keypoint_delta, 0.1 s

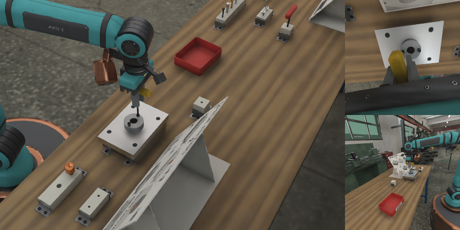R -84 892 888, 0 100 0, -43 0 -90, 17. Camera 1041, 1 73 68, 100 -2 0

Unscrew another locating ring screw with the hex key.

R500491499497501483503501519
